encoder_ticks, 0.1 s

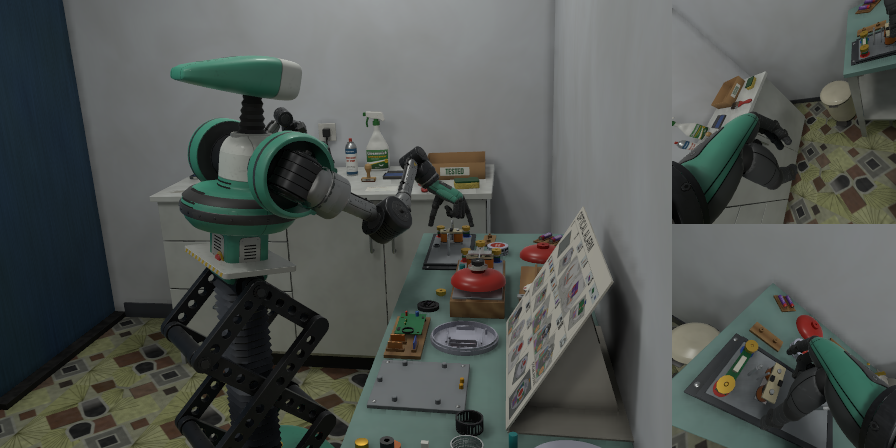R joints 62 1 -45 71 0 -104 78, 623 -57 73, 1 2 -100, 71 -70 -1, 71, tips 15 -12 123, 15 105 124, 6 43 75, -10 40 66, -22 39 60. L joints 15 49 23 127 57 -100 11, 431 365 192, 0 1 -100, -100 9 0, 30, tips 15 -24 125, 24 -69 126, 6 -69 125, -10 -41 66, -21 -39 59. Torso joints 237. Base. Camera -628 -1562 648, 48 83 -28, 86 -51 -7
2748,2061,1541,2851,2049,863,2933,71,15,-12,123,15,105,124,6,43,75,-10,40,66,-22,39,60,2223,2606,2309,3496,2700,906,2175,30,15,-24,125,24,-69,126,6,-69,125,-10,-41,66,-21,-39,59,237,0,0,2048

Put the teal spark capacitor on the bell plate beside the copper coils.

2755,2060,1544,2854,2051,853,2928,71,15,-12,123,16,106,124,6,43,74,-10,40,66,-22,39,60,2223,2606,2309,3496,2700,906,2175,30,15,-24,125,24,-69,126,6,-69,126,-10,-41,65,-21,-39,59,237,0,0,2048
